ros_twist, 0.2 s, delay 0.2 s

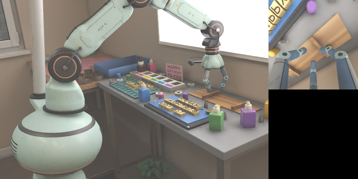R 560 -154 59, 0 -1 -100, 96 29 0, 42, tips 0 -29 146, 26 14 147, -25 15 146. Base. Camera -303 -1029 471, 45 84 -31, 86 -50 -9

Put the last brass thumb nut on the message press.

twist: {linear: {x: 0.077, y: 0.103, z: -0.004}, angular: {x: 0.00, y: 0.00, z: 0.30}}
gripper: {position: 0.043}
thumb: {thumb_x: 0.000, thumb_y: 0.000, thumb_z: 0.000}
index: {index_x: 0.000, index_y: 0.000, index_z: 0.000}
middle: {middle_x: 0.000, middle_y: 0.000, middle_z: 0.000}
cmd_vel: {linear: {x: 0.000, y: 0.000}, angular: {z: 0.00}}
